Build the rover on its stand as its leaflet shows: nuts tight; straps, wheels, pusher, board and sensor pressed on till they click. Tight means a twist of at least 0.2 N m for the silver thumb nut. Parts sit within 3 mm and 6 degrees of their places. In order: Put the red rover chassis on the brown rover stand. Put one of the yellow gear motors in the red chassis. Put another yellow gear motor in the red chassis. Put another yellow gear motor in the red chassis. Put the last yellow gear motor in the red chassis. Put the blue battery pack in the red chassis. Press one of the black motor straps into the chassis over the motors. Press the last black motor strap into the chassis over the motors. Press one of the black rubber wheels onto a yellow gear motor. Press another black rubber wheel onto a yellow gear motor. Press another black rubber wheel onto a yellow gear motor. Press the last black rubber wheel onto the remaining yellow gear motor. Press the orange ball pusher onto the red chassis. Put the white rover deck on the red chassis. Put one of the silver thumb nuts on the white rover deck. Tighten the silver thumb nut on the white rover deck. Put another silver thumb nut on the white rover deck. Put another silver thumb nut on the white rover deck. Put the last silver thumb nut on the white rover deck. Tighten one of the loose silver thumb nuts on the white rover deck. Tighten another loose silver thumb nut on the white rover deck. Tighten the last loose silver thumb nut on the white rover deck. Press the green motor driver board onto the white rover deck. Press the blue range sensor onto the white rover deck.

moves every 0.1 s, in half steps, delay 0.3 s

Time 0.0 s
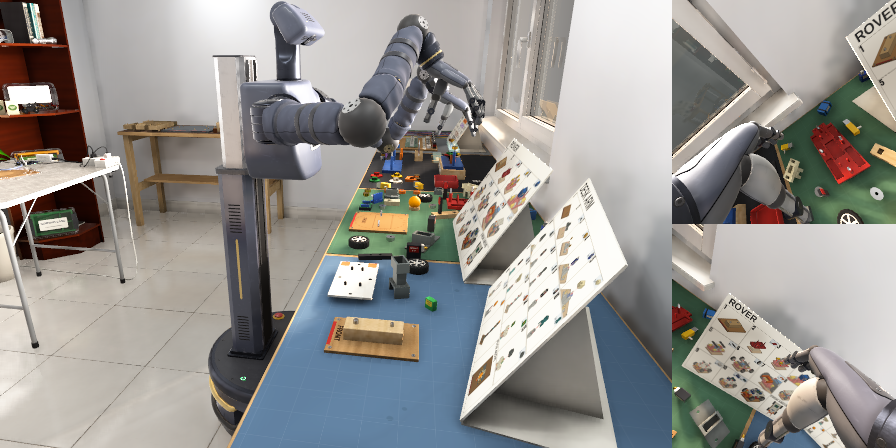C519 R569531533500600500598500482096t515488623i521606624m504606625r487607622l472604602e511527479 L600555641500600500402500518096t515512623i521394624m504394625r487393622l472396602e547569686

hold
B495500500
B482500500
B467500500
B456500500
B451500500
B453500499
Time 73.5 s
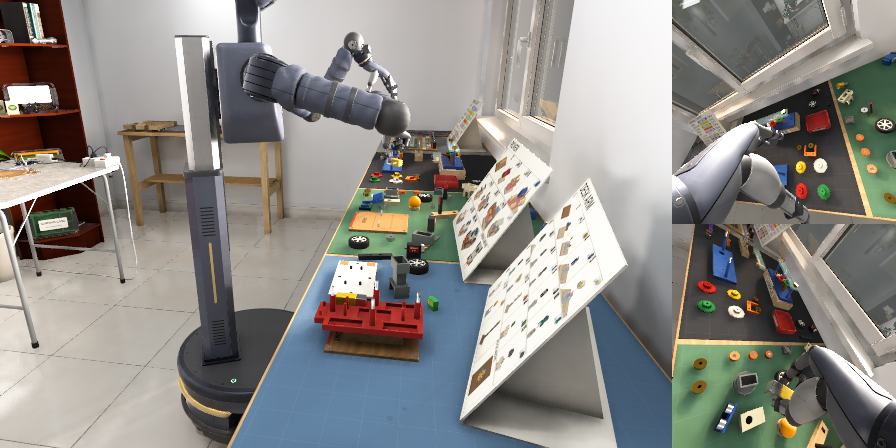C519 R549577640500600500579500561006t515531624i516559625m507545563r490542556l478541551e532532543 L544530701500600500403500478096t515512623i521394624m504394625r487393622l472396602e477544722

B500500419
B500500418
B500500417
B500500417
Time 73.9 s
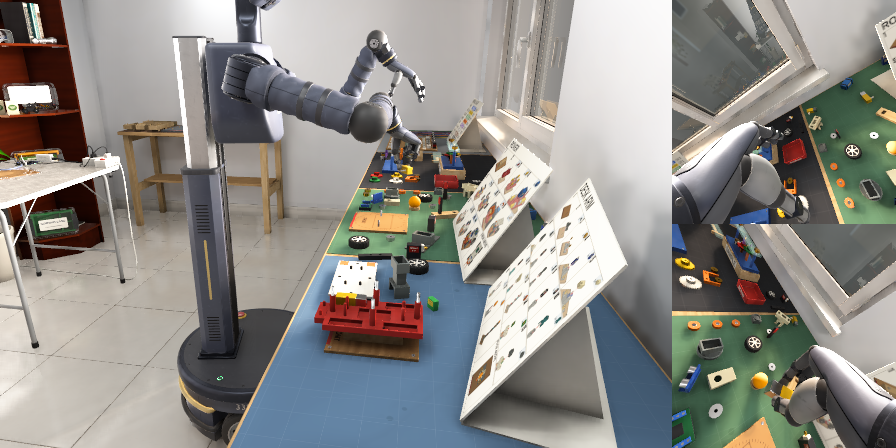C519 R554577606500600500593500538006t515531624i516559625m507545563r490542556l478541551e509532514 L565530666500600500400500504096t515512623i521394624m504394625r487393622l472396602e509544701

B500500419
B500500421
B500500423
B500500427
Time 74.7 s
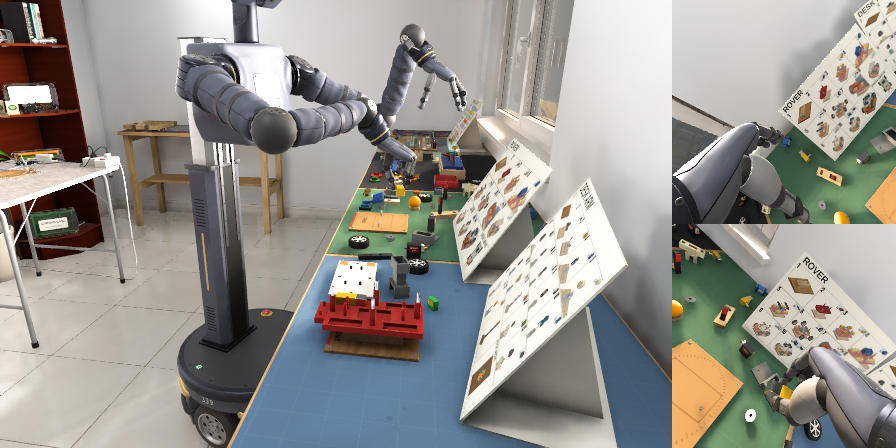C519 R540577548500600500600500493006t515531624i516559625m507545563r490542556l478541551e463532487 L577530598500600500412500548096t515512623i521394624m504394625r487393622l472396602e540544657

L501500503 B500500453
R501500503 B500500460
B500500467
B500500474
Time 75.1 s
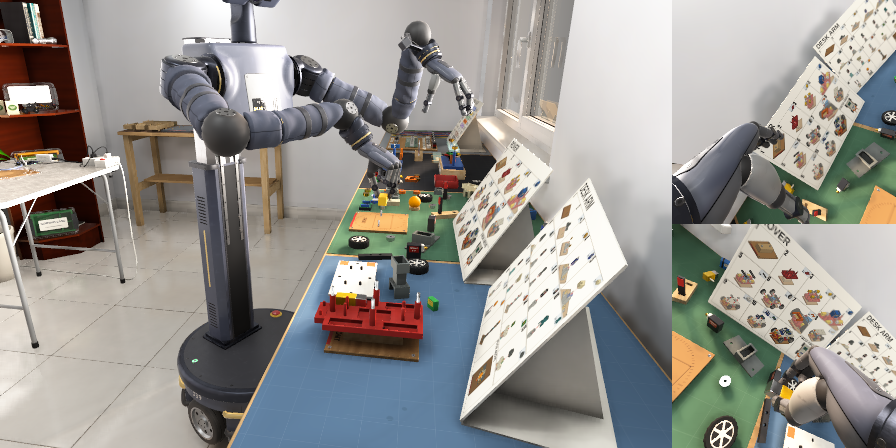C519 R527577528500600500597500475006t515531624i516559625m507545563r490542556l478541551e441532482 L572530570500600500422500563096t515512623i521394624m504394625r487393622l472396602e548544635

L501500503 B500500482
R501498503 B500500490
B502500497
L501500503 B509500500
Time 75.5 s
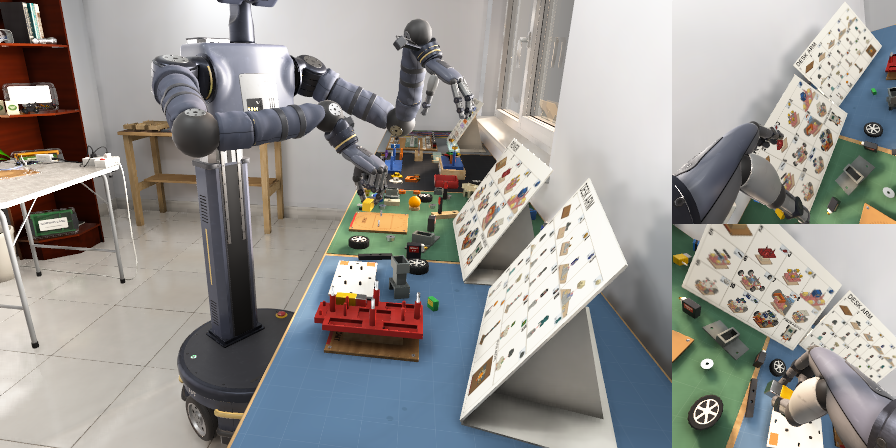C519 R518577517500600500593500464006t515531624i516559625m507545563r490542556l478541551e426532481 L568530554500600500430500571096t515512623i521394624m504394625r487393622l472396602e550544621

L502500501 B520500501
B532500501
B542500500
B551500500
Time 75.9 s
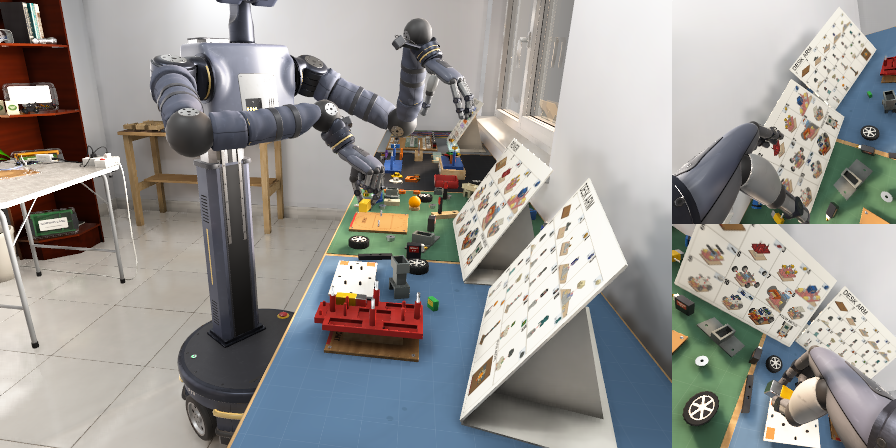C519 R518577515500600500593500463006t515531624i516559625m507545563r490542556l478541551e429532478 L568529552500600500431500572096t515512623i521394624m504394625r487393622l472396602e553544617

B557500500
B562500500
B565500500
B565500501
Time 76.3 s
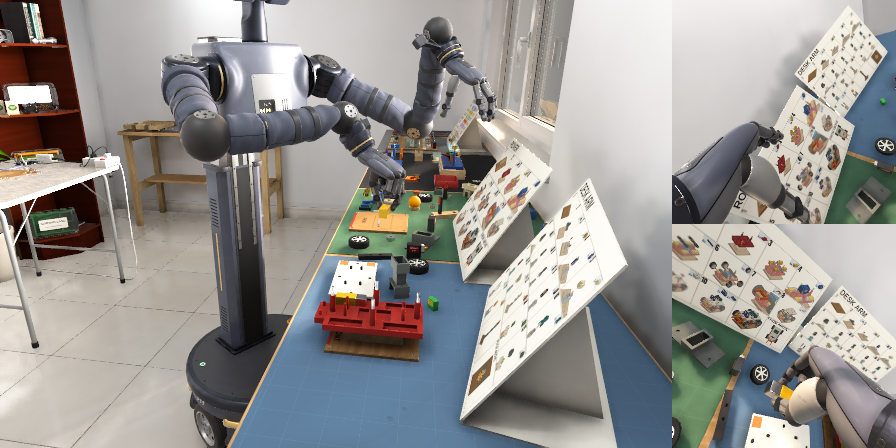C519 R530577503500600500593500463006t515531624i516559625m507545563r490542556l478541551e439532468 L580530539500600500431500572096t515512623i521394624m504394625r487393622l472396602e564544606

B562500500
B557500500
B551500500
B542500500
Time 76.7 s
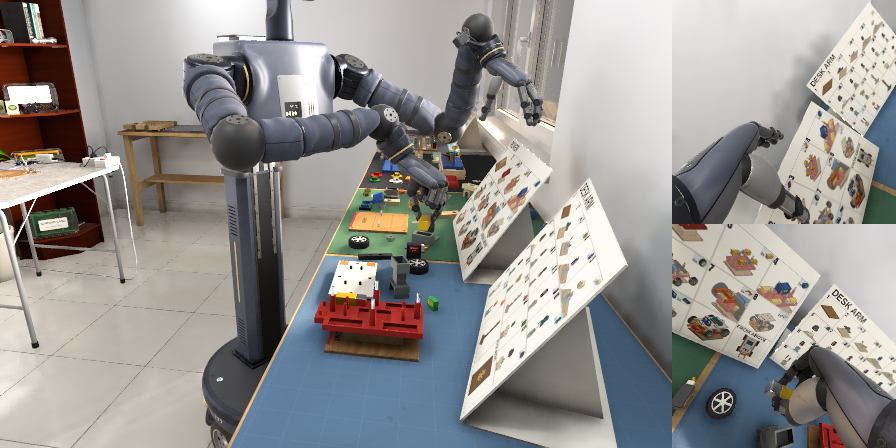C519 R552577480500600500593500463006t515531624i516559625m507545563r490542556l478541551e463532443 L602530516500600500431500572096t515512623i521394624m504394625r487393622l472396602e588544581

B532500500
B521500500
R497496505498500499500
B501500492
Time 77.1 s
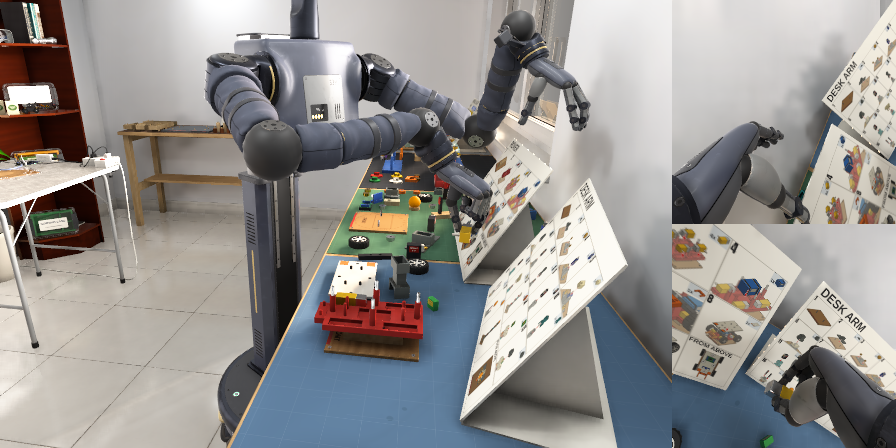C519 R566577466500600500593500463006t515531624i516559625m507545563r490542556l478541551e474532431 L616530502500600500431500572096t515512623i521394624m504394625r487393622l472396602e599544570

R495496504 B499500481
B500500476
B500500484
hold
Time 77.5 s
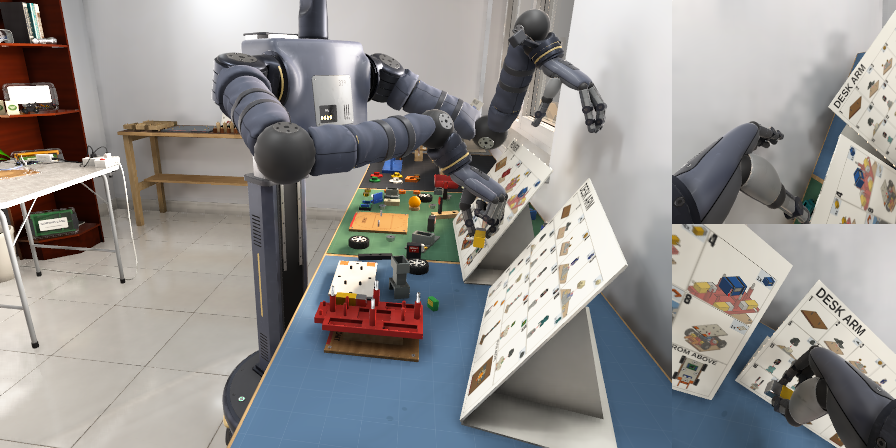C519 R569577462500600500593500463006t515531624i516559625m507545563r490542556l478541551e477532427 L619530498500600500431500572096t515512623i521394624m504394625r487393622l472396602e602544565

hold
hold
hold
hold
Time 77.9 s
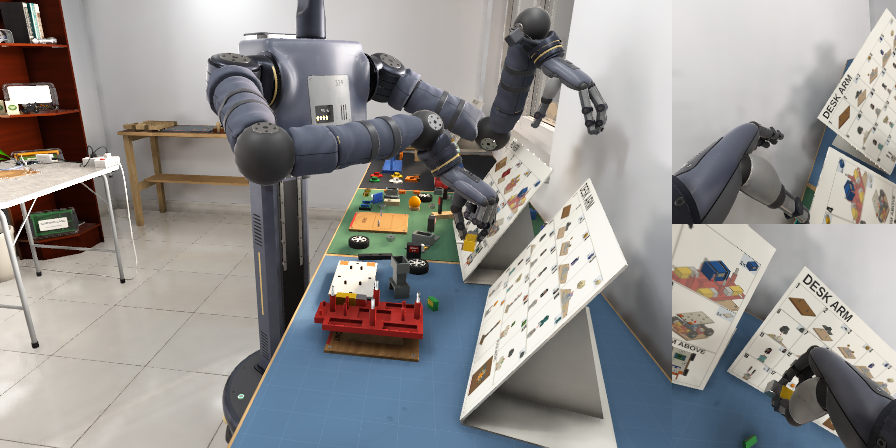C519 R564577457500600500591500458006t515531624i516559625m507545563r490542556l478541551e471532428 L616530490500600501435500576096t515512623i521394624m504394625r487393622l472396602e603544559

hold
hold
hold
hold
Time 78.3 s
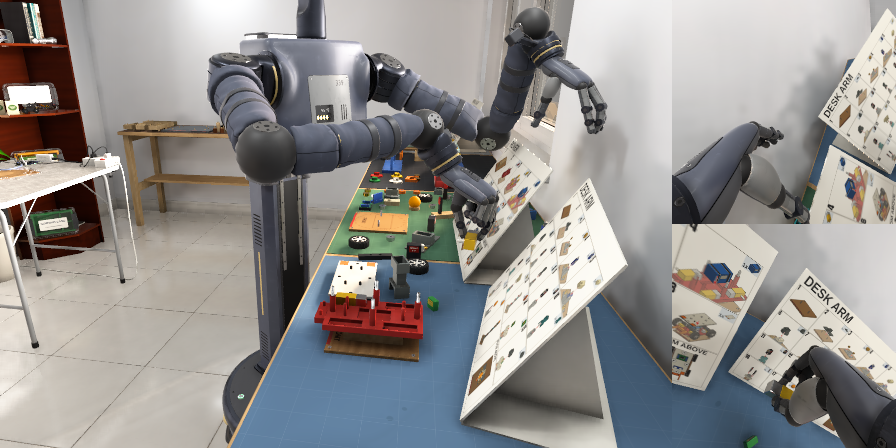C519 R564577458500600500591500458006t515531624i516559625m507545563r490542556l478541551e471532428 L616530491500600500435500576096t515512623i521394624m504394625r487393622l472396602e603544560

hold
hold
hold
hold
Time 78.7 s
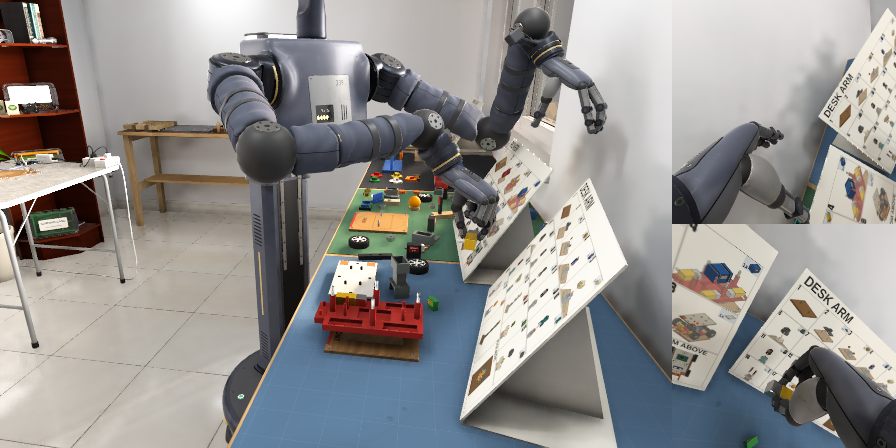C519 R564577458500600500591500458006t515531624i516559625m507545563r490542556l478541551e471532428 L616530492500600500434500576096t515512623i521394624m504394625r487393622l472396602e603544560

R493492493500490500500
R483486485500480500500
R475490475500472500500
R472498473502466501500
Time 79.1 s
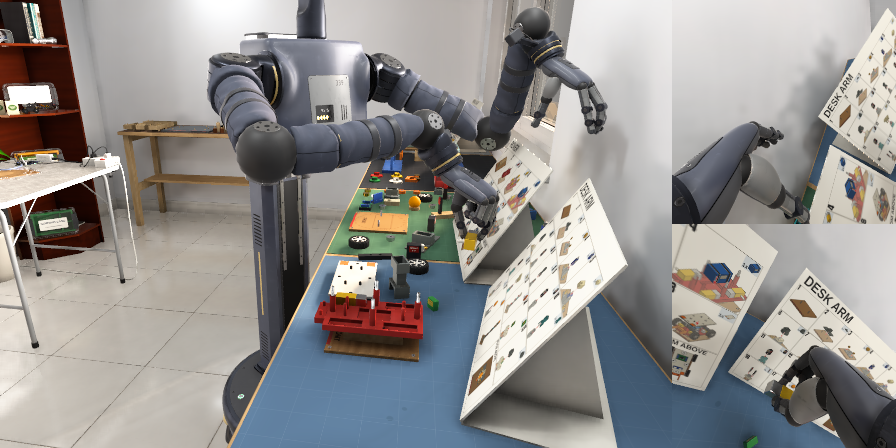C519 R564577458500600500591500459006t515531624i516559625m507545563r490542556l478541551e471532428 L616530492500600500434500576096t515512623i521394624m504394625r487393622l472396602e603544560

R470502472503464499500
R471504471501462498500
R471504471500462500500
R471504471502462501500
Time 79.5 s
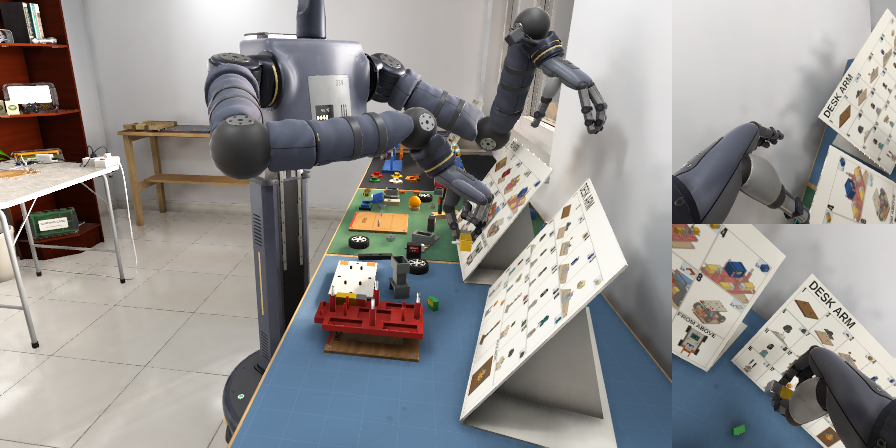C519 R559576453500600500598500481006t515531624i516559625m507545563r490542556l478541551e462530424 L616530491500600500435500576096t515512623i521394624m504394625r487393622l472396602e603544560

R469504470502464501500
R468504471500464500500
R470504472500462500500
R471506471502462501500
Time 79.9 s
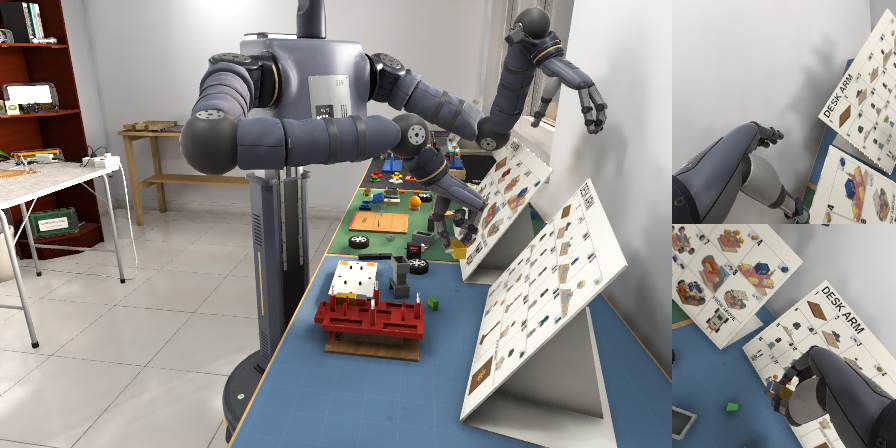C519 R551577445500600501599500513006t515531624i516559625m507545563r490542556l478541551e450527422 L616530491500600500435500576096t515512623i521394624m504394625r487393622l472396602e603544560

R471506471502462501500
R470506472500462500500
R470504472500462500500
R470504472499462502500e498496499
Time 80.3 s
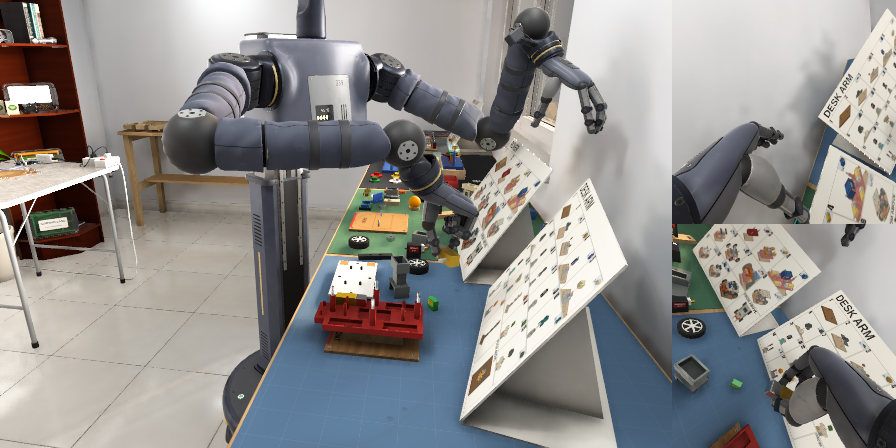C519 R546578440499600501593500537006t515531624i516559625m507545563r490542556l478541551e446527422 L616530491500600500435500576096t515512623i521394624m504394625r487393622l472396602e603544560

R471504471499462502500
R471504471502462501500
R470506472502464501500
R470506472499464502500
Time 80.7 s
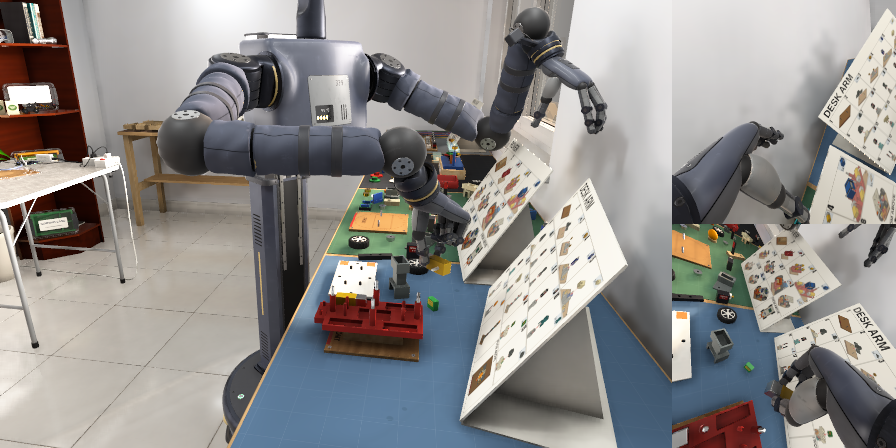C519 R539579433499600500579501561006t515531624i516559625m507545563r490542556l478541551e444528422 L616530491500600500435500576096t515512623i521394624m504394625r487393622l472396602e603544560

R471506471499462502500
R473504472499462502500
R473504472499462502500
R470506472500464500500
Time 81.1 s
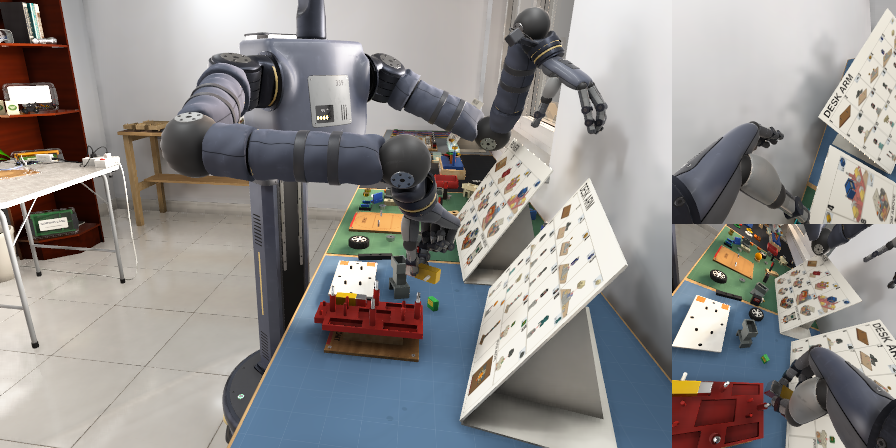C519 R532580427498600501559501581006t515531624i516559625m507545563r490542556l478541551e445528422 L616530491500600500435500576096t515512623i521394624m504394625r487393622l472396602e603544559

R470514472500464500500
R473524474499468502500
R484542483499478502500e520506503
R493556493499490502500
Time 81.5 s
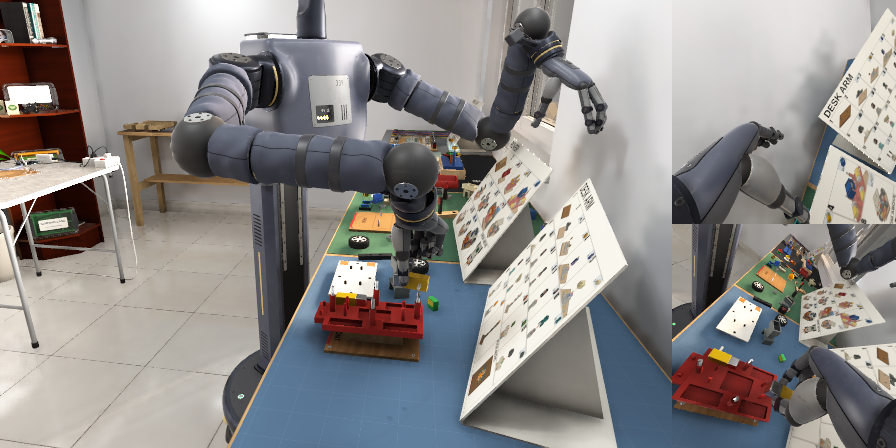C519 R526581421498600500534501594006t515531624i516559625m507545563r490542556l478541551e449528422 L616530491500600500435500576096t515512623i521394624m504394625r487393622l472396602e603544559

R497556498499496502500
R500548500
R500528500
hold
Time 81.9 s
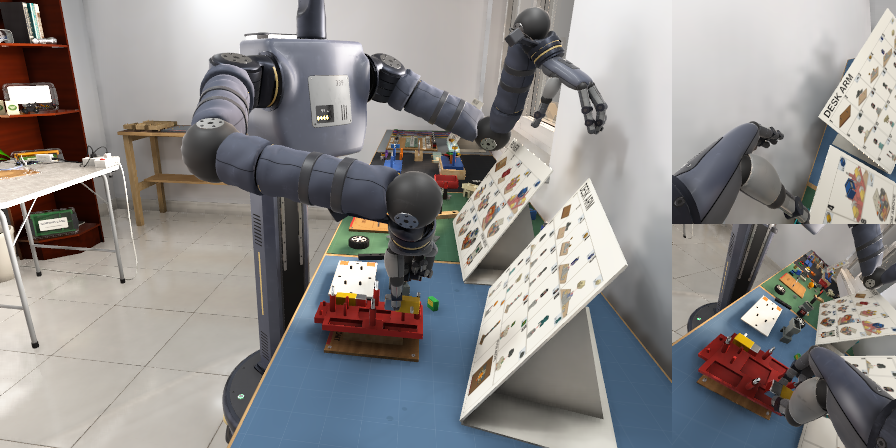C519 R523593418497600499520501598006t515531624i516559625m507545563r490542556l478541551e453532423 L616530491500600500435500576096t515512623i521394624m504394625r487393622l472396602e603544559

hold
hold
hold
hold
hold
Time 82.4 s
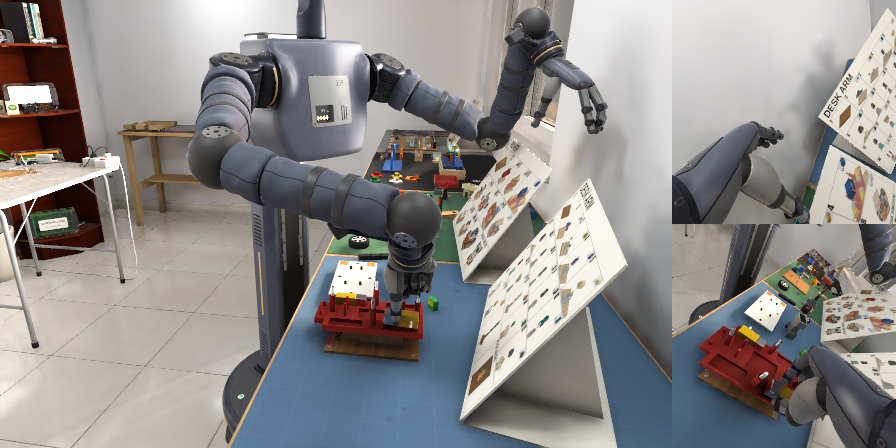C519 R523596418497600499520501598006t515531624i516559625m507545563r490542556l478541551e454534424 L616530491500600500435500576096t515512623i521394624m504394625r487393622l472396602e603544559

R497504501499500497500
R494508501499502494500
R494510501
R498510499501500498500
R500512500
R502512501
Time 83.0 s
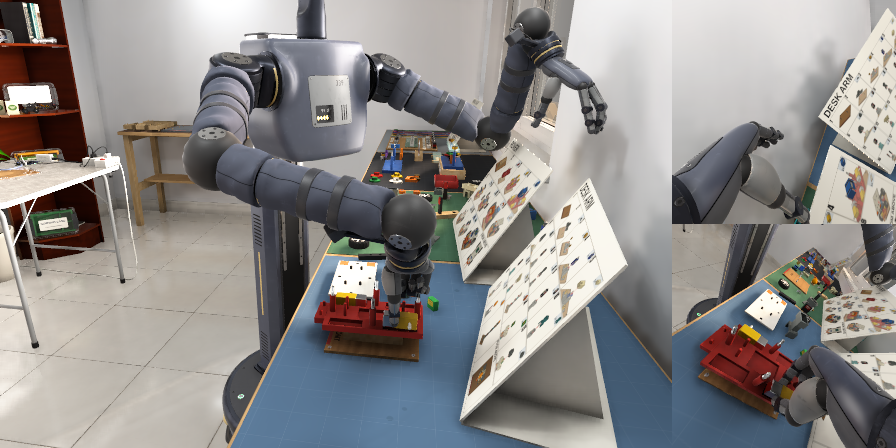C519 R522598418499600499521502598006t515531624i516559625m507545563r490542556l478541551e452534424 L616530491500600500435500576096t515512623i521394624m504394625r487393622l472396602e603544559

hold
hold
hold
hold
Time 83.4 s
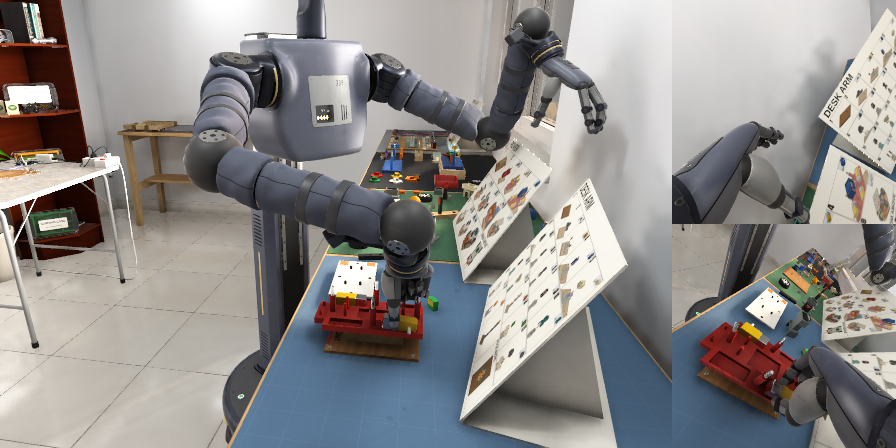C519 R523599418500600499520501598006t515531624i516559625m507545563r490542556l478541551e452535424 L616530492500600500435500576096t515512623i521394624m504394625r487393622l472396602e603544559

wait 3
R497500501
R497494501
R498488499
R500484500
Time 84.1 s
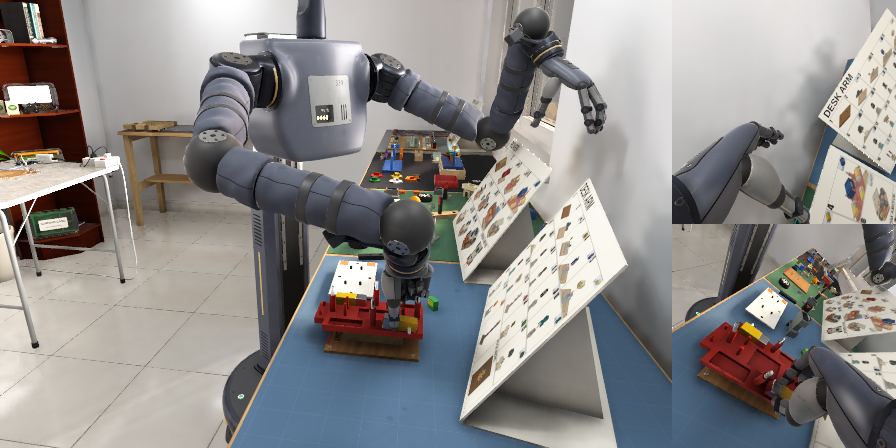C519 R523599418500600499520501598006t515531624i516559625m507545563r490542556l478541551e452535424 L616530492500600500435500576096t515512623i521394624m504394625r487393622l472396602e603544559

R500488500
hold
hold
hold
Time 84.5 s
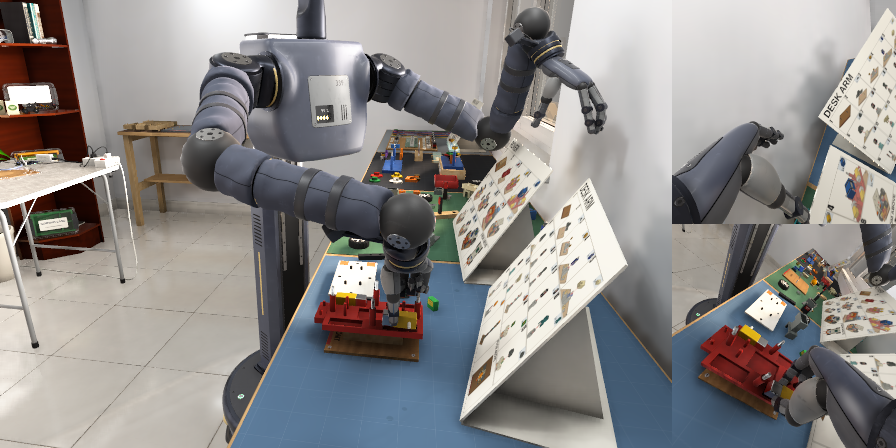C519 R522597418500600499520501598006t515531624i516559625m507545563r490542556l478541551e451534424 L616530491500600500434500576096t515512623i521394624m504394625r487393622l472396602e603544559

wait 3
R502506501499500497500
R502514501498502496500
R499516502
R499514502
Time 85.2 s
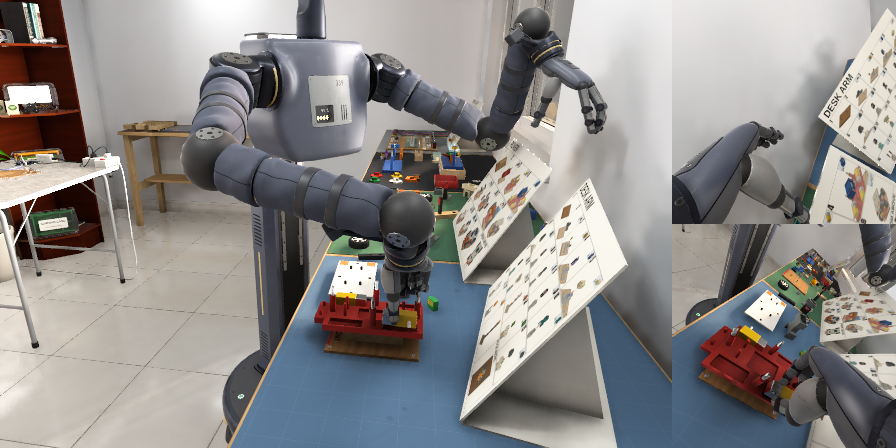C519 R523597418500600499520501598006t515531624i516559625m507545563r490542556l478541551e451534424 L616530491500600500435500576096t515512623i521394624m504394625r487393622l472396602e603544559

R500510500
hold
hold
hold
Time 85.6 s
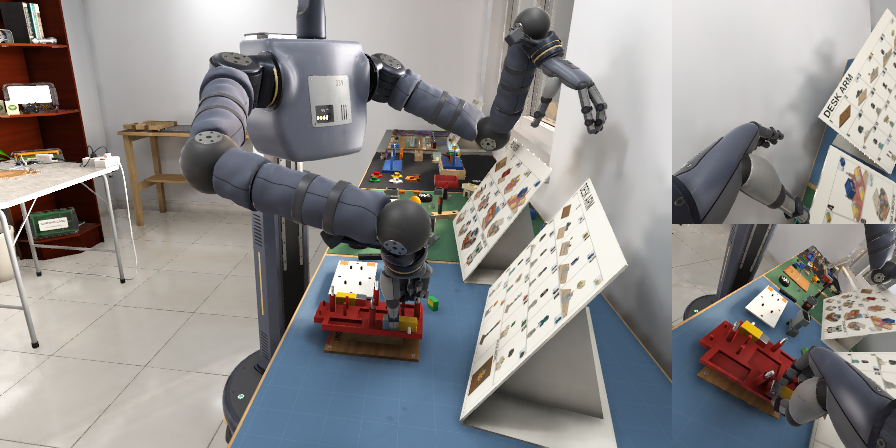C519 R522600418501600498521502598006t515531624i516559625m507545563r490542556l478541551e451535424 L616530491500600500435500576096t515512623i521394624m504394625r487393622l472396602e603544559

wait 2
Rt503516495i503484494
Rt500501500i500499500
Rt500499500i500501500
Rt499498500i499503500
Rt500497500i500504500
Rt500496500i500506500m500500502r500499502l500499502
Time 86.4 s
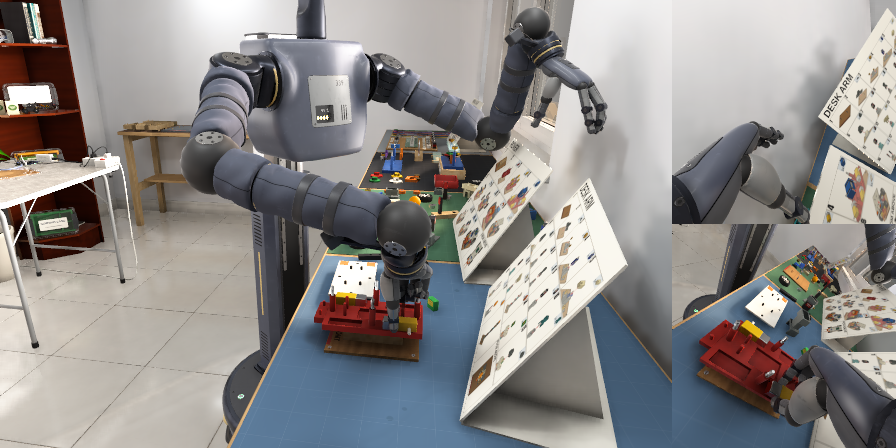C519 R523600418501600498521502598009t515529624i516560625m507545563r490542556l478541551e451536424 L616530491500600500435500576096t515512623i521394624m504394625r487393622l472396602e603544559

Rt500497500i499507501m500498506r500500504
Rt500499500i499507501m499500506r500499503l500499505
Ri499507501m499499504r500499506
Rm500500502l500500502
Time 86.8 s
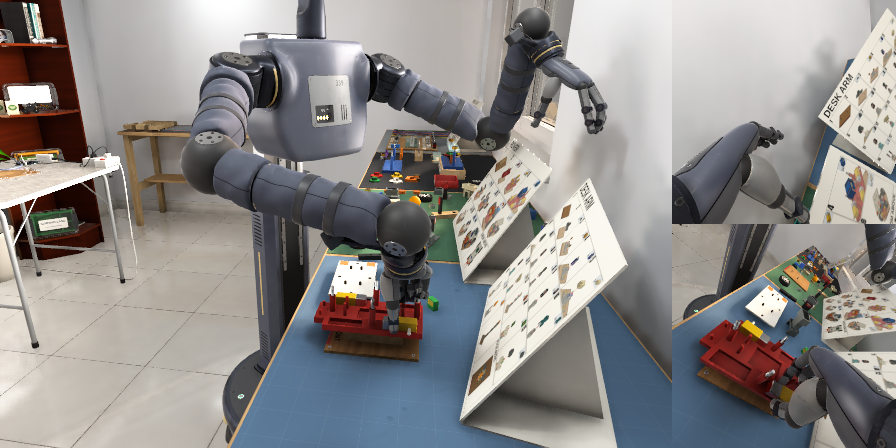C519 R523600418501600498521502598015t515525624i516565625m507545565r490541558l478540553e451536424 L616530491500600500435500576096t515512623i521394624m504394625r487393622l472396602e603544559

R500488500m500500502r500500504l501500502
R500464500m500500502r500500502e493478493
R500446500i500499500m500500502r500500502
R499444502i500497500m500500502l500500502
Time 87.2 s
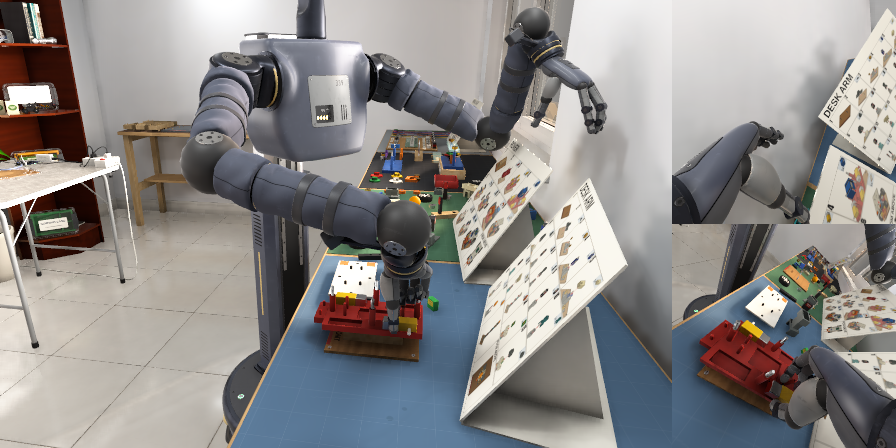C519 R522599418501600498521502598017t515525624i515570625m506544569r490540564l478540556e451536424 L616530491500600500435500576096t515512623i521394624m504394625r487393622l472396602e603544559

R499458502m500500502
R500480500m500500502
R500496500m500500502
hold
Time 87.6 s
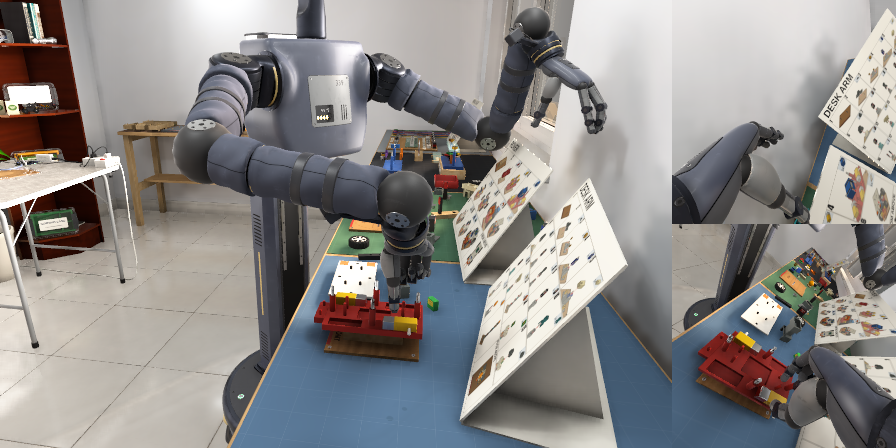C519 R522588418501600498521502598017t515525624i515569626m506544572r490540566l478539559e449530423 L616530492500600500435500576096t515512623i521394624m504394625r487393622l472396602e603544559

hold
R500500500
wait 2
R497488505500510500500
R495478509500520500500
R491478511500528500500
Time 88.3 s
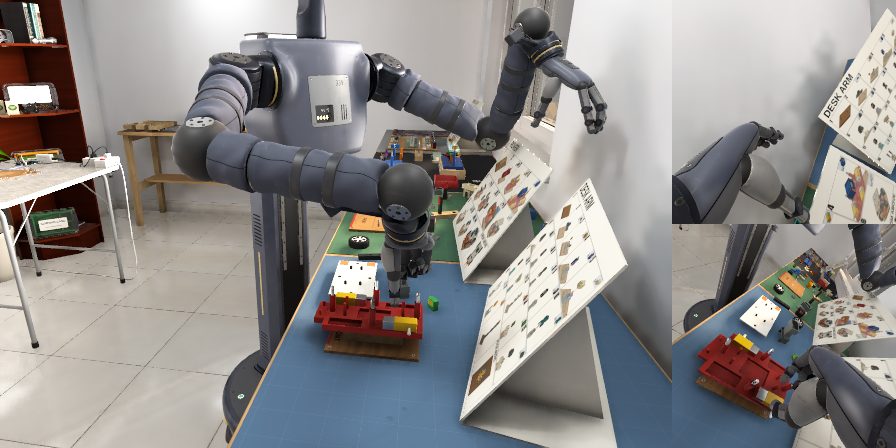C519 R522587418501600498521502598016t515525624i515569626m506544574r490540566l478539559e449530423 L616530491500600500435500576096t515512623i521394624m504394625r487393622l472396602e603544560

R489482514500534500500
R488484516500538500500
R490484517501538498500e448486501
R490486517501536498500
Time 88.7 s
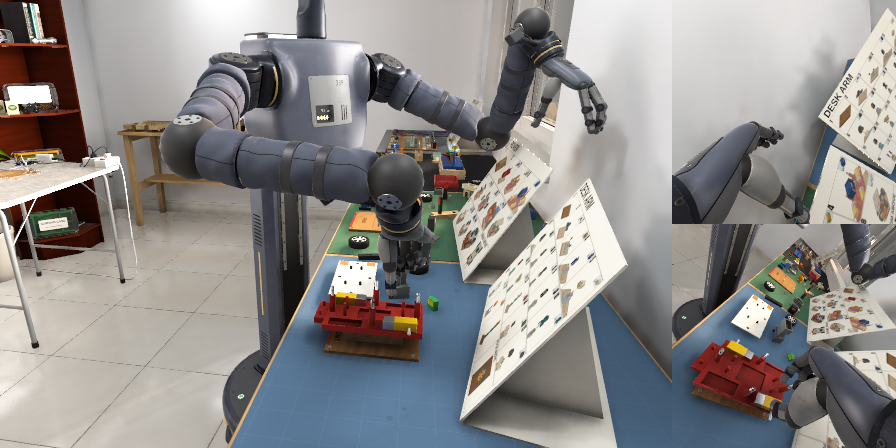C519 R522584419501600498534502594016t515525624i515569626m506544574r490540566l478539559e443529422 L616530491500600500435500576096t515512623i521394624m504394625r487393622l472396602e603544560

R488486516501536498500
R488488516502538501500
R489488514502538501500
R491486515501536498500
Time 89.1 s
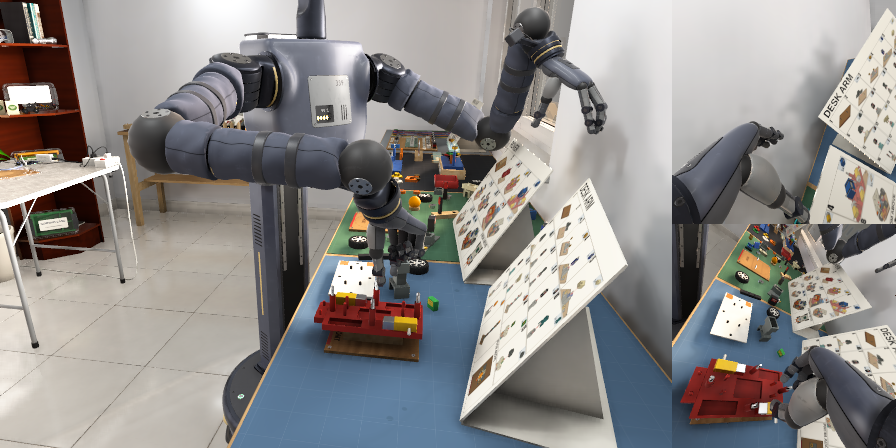C519 R519580423500600498562502579016t515525624i515569626m506544574r490540566l478539559e429526423 L616530491500600500435500576096t515512623i521394624m504394625r487393622l472396602e603544559

R488486516501536498500
R488488516500538500500
R488488516500538500500
R491486515500536500500
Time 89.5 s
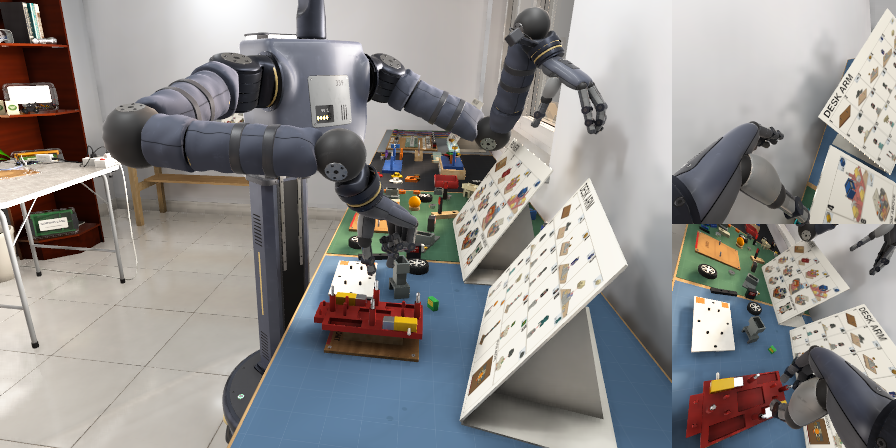C519 R517578426500600498579501561016t515525624i515569626m506544574r490540566l478539559e422525424 L616530491500600500435500576096t515512623i521394624m504394625r487393622l472396602e603544559

R491486515500536500500
R490488517501538498500
R488488516501538498500
R488486516502536501500
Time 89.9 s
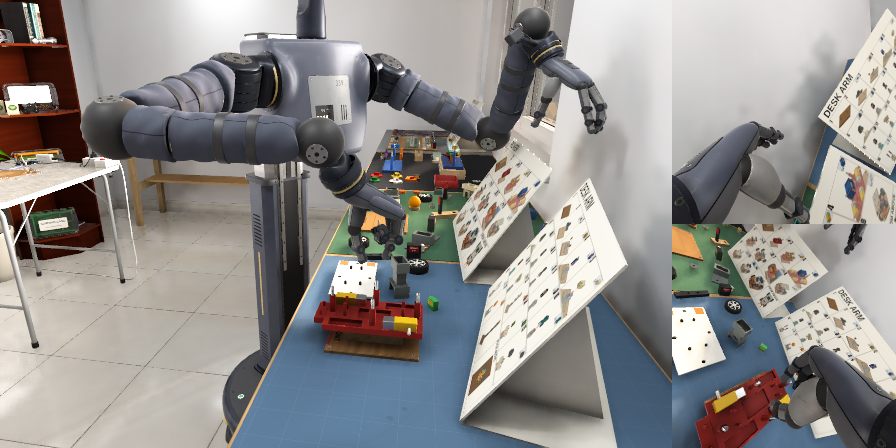C519 R514575430499600498594501533016t515525624i515569626m506544574r490540566l478539559e413522427 L616530491500600500435500576096t515512623i521394624m504394625r487393622l472396602e603544559

R488486516502536501500
R491486515500538500500
R491488515500538500500
R491488515500536500500e494488501
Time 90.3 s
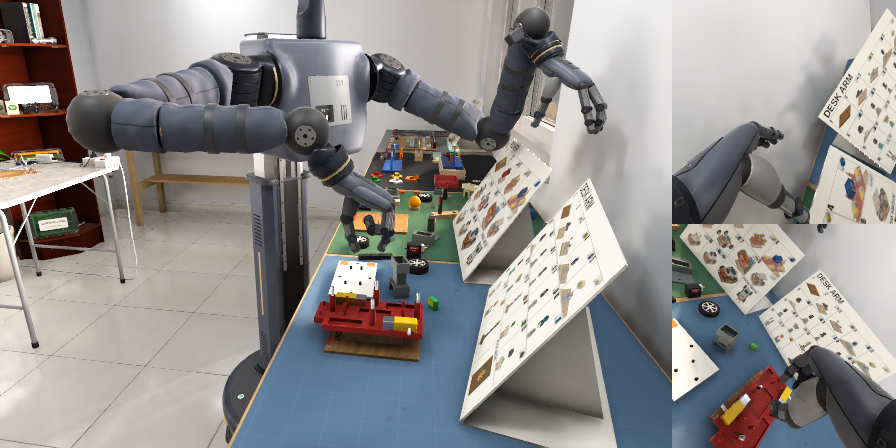C519 R512572433500600499600500509016t515525624i515569626m506544574r490540566l478539559e409520429 L616530491500600500435500576096t515512623i521394624m504394625r487393622l472396602e603544559

R489488514500534500500e494494501
R491490511500526500500e497498501
R496496507501516498500
R499496502500508500500
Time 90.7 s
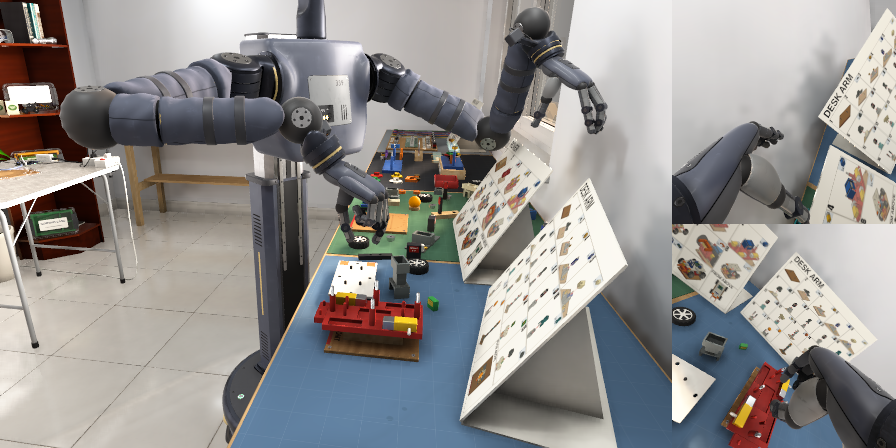C519 R510570437500600499598500481016t515525624i515569626m506544574r490540566l478539559e406518430 L616530491500600500435500576096t515512623i521394624m504394625r487393622l472396602e603544559

R499500502
hold
hold
B499500500
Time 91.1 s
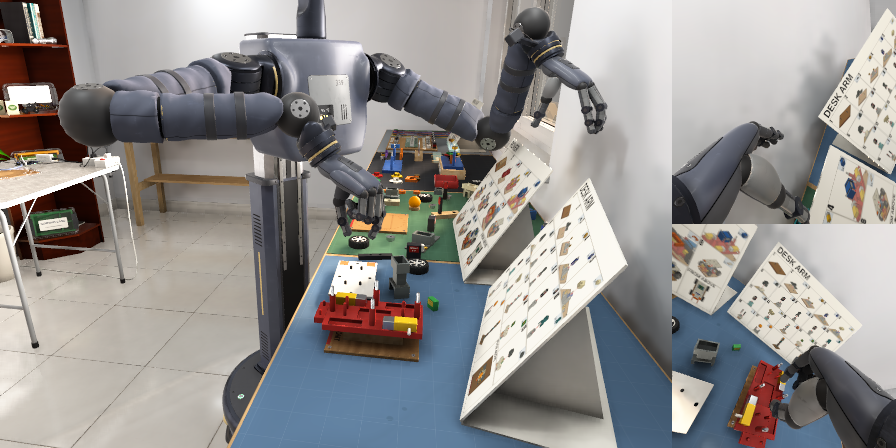C519 R508568438500600499594500467016t515525624i515569626m506544574r490540566l478539559e406518430 L616530491500600500435500576096t515512623i521394624m504394625r487393622l472396602e603544560

B491500500
B477500500
B463500500
B452500500
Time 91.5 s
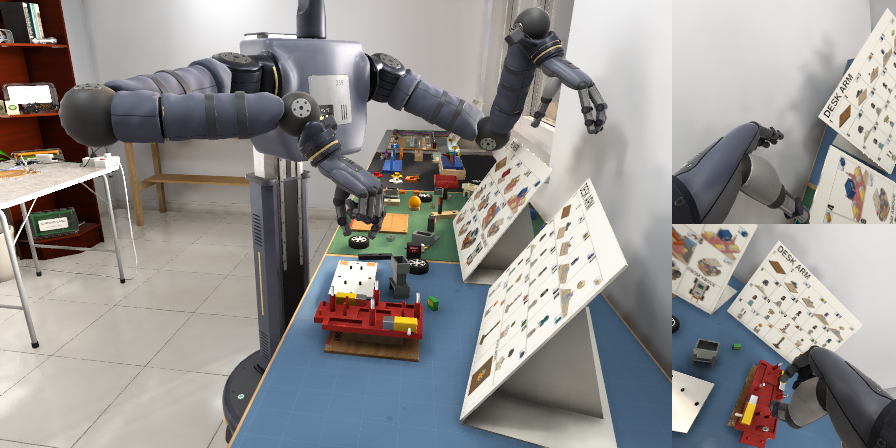C519 R508568438500600499594500467016t515525624i515569626m506544574r490540566l478539559e406518430 L616530491500600500435500576096t515512623i521394624m504394625r487393622l472396602e603544560

B445500500
B445500500
B451500500
B462500500
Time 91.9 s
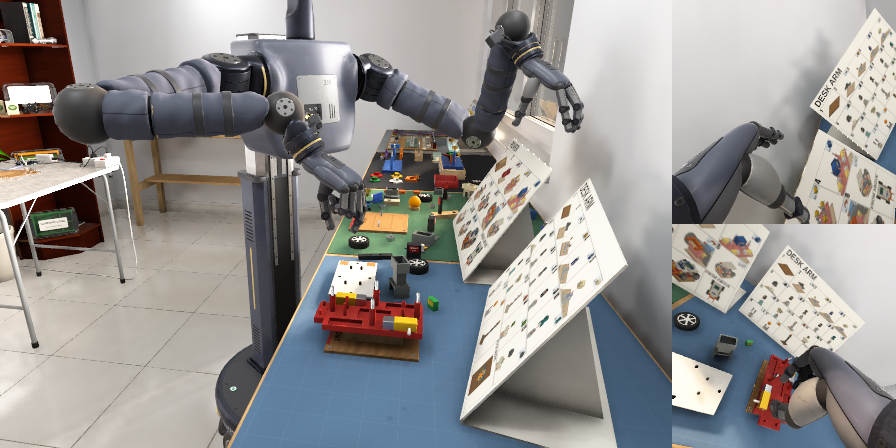C519 R497568452500600500594500467016t515525624i515569626m506544574r490540566l478539559e392518446 L604530505500600500435500576096t515512623i521394624m504394625r487393622l472396602e589544575

B476500500
hold
hold
hold
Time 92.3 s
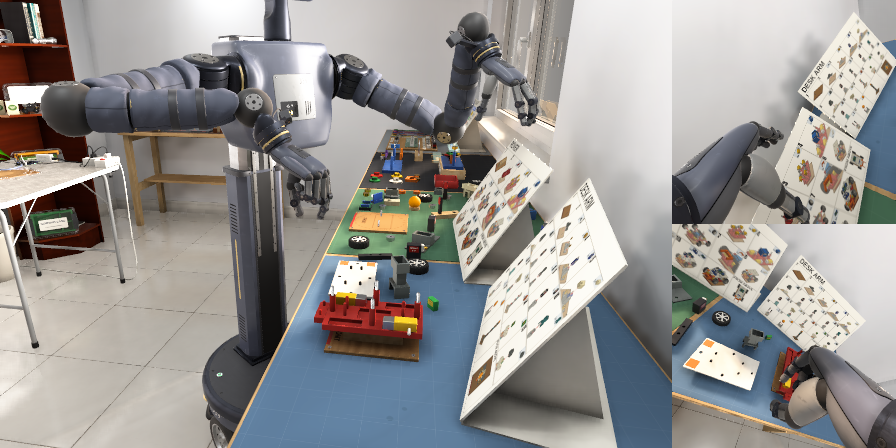C519 R484568466500600499594500467016t515525624i515569626m506544574r490540566l478539559e383518457 L592529519500600500435500576096t515512623i521394624m504394625r487393622l472396602e579544587

hold
hold
hold
hold
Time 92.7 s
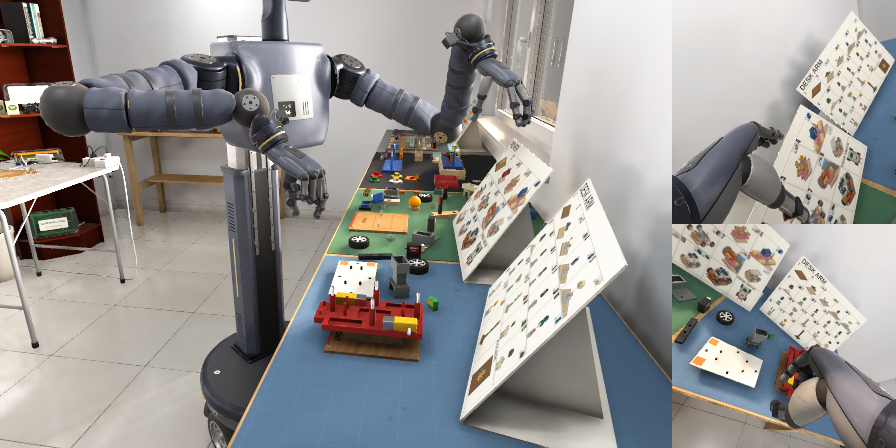C519 R484568467500600500594500467016t515525624i515569626m506544574r490540566l478539559e381518459 L591530520500600500434500576096t515512623i521394624m504394625r487393622l472396602e578544588

hold
hold
hold
hold
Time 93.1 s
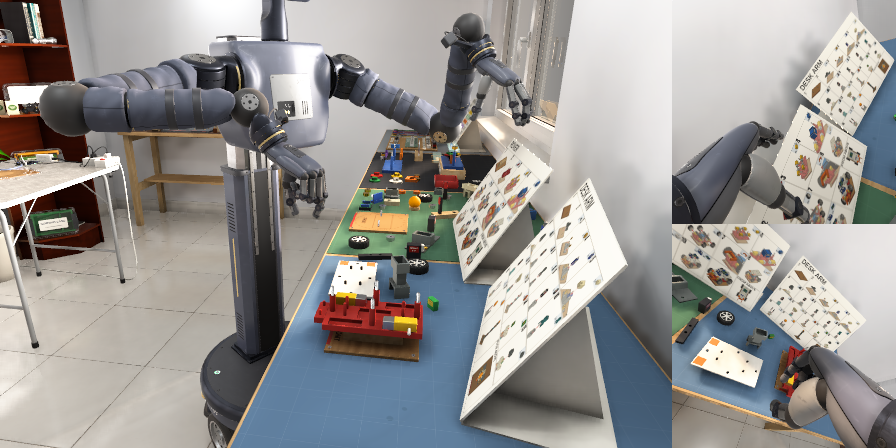C519 R483568467500600499594500467016t515525624i515569626m506544574r490540566l478539559e381518459 L591530520500600500435500576096t515512623i521394624m504394625r487393622l472396602e578544588

hold
hold
Lm500501500
Li498500500m500515500r500508501l500501501
